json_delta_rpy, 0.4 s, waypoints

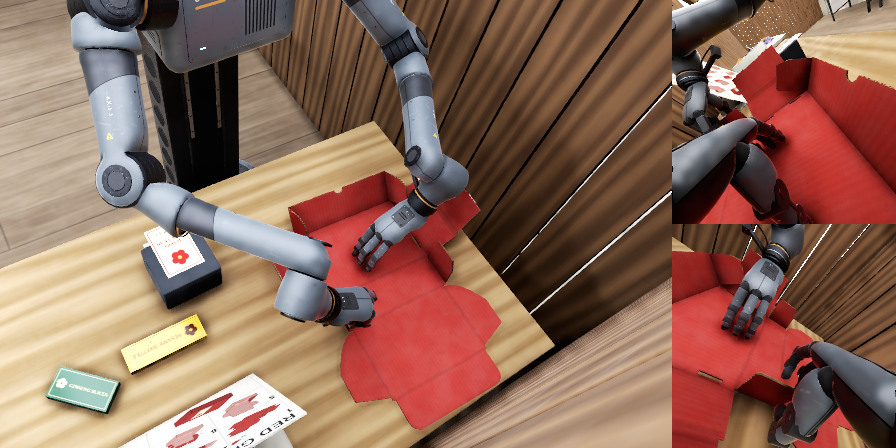R 647 -54 48, 3 6 -100, 31 95 7, 21, tips 17 21 108, 26 72 109, 6 44 75, -13 40 67. L 539 121 16, 2 -3 -100, -4 100 -3, 96, tips 17 13 121, 29 -106 123, 6 -107 124, -18 -107 121. Base. Camera 891 -428 1055, -36 40 -84, 56 81 14

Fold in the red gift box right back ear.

{"right": {"position": {"x": 3.6, "y": -0.5, "z": -3.5}, "rotation": {"roll": -0.1, "pitch": 0.5, "yaw": 0.3}, "grip": 0.13, "thumb": {"thumb_x": 0.1, "thumb_y": 4.1, "thumb_z": 0.0}, "index": {"index_x": -1.4, "index_y": -10.2, "index_z": 0.1}, "middle": {"middle_x": 0.0, "middle_y": 0.2, "middle_z": -0.5}, "ring": {"ring_x": -0.1, "ring_y": -0.1, "ring_z": 0.0}}, "left": {"position": {"x": -2.2, "y": 2.6, "z": -20.1}, "rotation": {"roll": 1.0, "pitch": 1.3, "yaw": -0.2}, "grip": 0.91, "thumb": {"thumb_x": -1.8, "thumb_y": -4.8, "thumb_z": 0.9}, "index": {"index_x": 0.1, "index_y": -0.1, "index_z": 0.0}, "middle": {"middle_x": 0.0, "middle_y": 6.5, "middle_z": 2.6}, "ring": {"ring_x": 0.3, "ring_y": -0.2, "ring_z": -0.1}}}
